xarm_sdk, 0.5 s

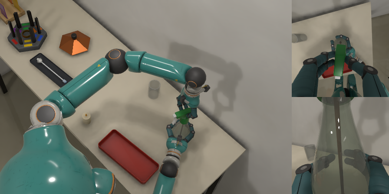R 576 216 98, 60 80 0, 80 -60 -1, 20, tips 0 -21 139, 12 16 139, -12 17 139. L 551 180 262, 0 1 -100, 14 -99 -1, 17, tips 0 16 145, 12 -18 146, -12 -19 146. Base. Camera 63 -516 1607, 22 50 -84, 94 -33 5
right.set_servo_cartesian([575.8, 216.5, 97.5, -81.9, -89.7, -44.9])
right.set_gripper_position(138)
right.move_thumb(0.0, -20.9, 139.3)
right.move_index(11.5, 16.3, 138.6)
right.move_middle(-11.5, 16.8, 138.6)
left.set_servo_cartesian([551.4, 180.0, 262.1, -179.5, -0.2, 8.2])
left.set_gripper_position(117)
left.move_thumb(0.0, 16.1, 144.7)
left.move_index(11.5, -17.8, 146.0)
left.move_middle(-11.5, -19.1, 146.2)
base.move(0.0, 0.0, 0.0)

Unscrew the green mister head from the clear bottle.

right.set_servo_cartesian([576.9, 215.5, 92.7, -77.6, -89.5, -49.5])
right.set_gripper_position(37)
right.move_thumb(0.0, 8.1, 124.5)
right.move_index(11.5, -1.8, 129.8)
right.move_middle(-11.5, -1.2, 129.6)
left.set_servo_cartesian([551.9, 180.4, 263.5, -179.7, -0.2, 8.2])
left.set_gripper_position(214)
left.move_thumb(0.0, 25.4, 145.2)
left.move_index(11.5, -25.3, 146.3)
left.move_middle(-11.5, -25.0, 146.6)
base.move(0.0, 0.1, 0.0)
